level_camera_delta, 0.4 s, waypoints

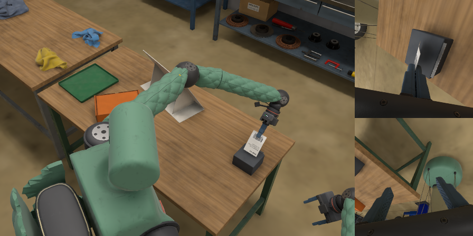R 565 1295 731, -45 86 23, 27 38 -89, 80. L 420 1299 1161, -44 74 -51, 48 67 56, 0. Base. Camera 2251, 1 71 70, 100 -1 0

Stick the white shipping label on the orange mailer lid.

R499500501 L357467533500482499501 B500500500
